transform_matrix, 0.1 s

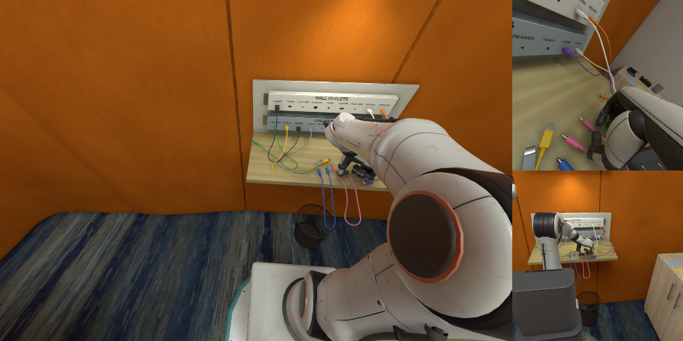R 505 -194 882, 4 -3 -100, 24 -97 4, 4, tips 24 48 155, 25 85 157, 9 62 106, -14 57 94, -31 55 84. Base. Camera 19 161 1418, 67 4 -74, 7 -100 0
matrix: 0.970 0.240 0.038 0.505 0.241 -0.970 -0.030 -0.194 0.029 0.039 -0.999 0.882; gripper: 0.004; thumb: 0.024 0.048 0.155; index: 0.025 0.085 0.157; middle: 0.009 0.062 0.106; ring: -0.014 0.057 0.094; little: -0.031 0.055 0.084
base: 0.000 0.000 0.000

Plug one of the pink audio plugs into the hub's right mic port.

matrix: 0.958 0.282 0.047 0.508 0.283 -0.959 -0.019 -0.192 0.039 0.032 -0.999 0.873; little: -0.030 0.055 0.085
